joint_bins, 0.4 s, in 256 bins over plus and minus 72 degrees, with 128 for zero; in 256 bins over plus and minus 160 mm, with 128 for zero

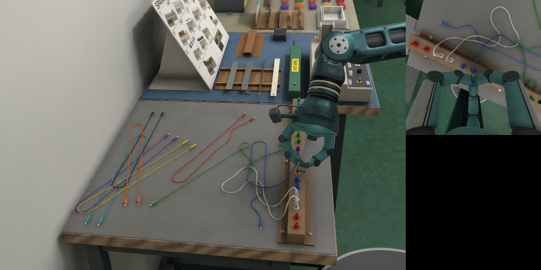R joints -16 -18 104 45 -63 94, 316 146 62, 22 10 -97, -7 -99 -12, 0, tips 0 -8 135, 8 5 135, -7 4 135. Torso joints 833. Base. Camera 349 978 677, 16 -83 -54, -99 -16 -6

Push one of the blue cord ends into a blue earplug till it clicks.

126 136 123 122 120 140 0 128 128 128 128 128 128 128 128 128 128 128 128 128
